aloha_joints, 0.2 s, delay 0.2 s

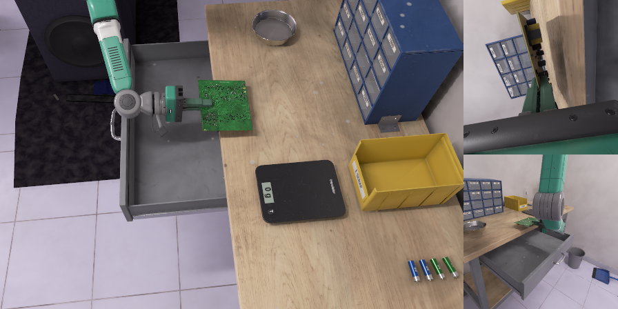R joints 65 -32 11 92 97 -76 152, 204 -139 930, 99 0 -12, -12 0 -99, 2. Torso joints 404. Base. Camera 162 -890 1901, 8 51 -86, 99 -11 3
[1.132, -0.559, 0.195, 1.613, 1.689, -1.322, 2.651, 0.02, 0.404, 0.000, 0.000, 0.000]

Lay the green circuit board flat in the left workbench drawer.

[1.144, -0.565, 0.196, 1.629, 1.691, -1.336, 2.659, 0.00, 0.404, 0.000, 0.000, 0.000]
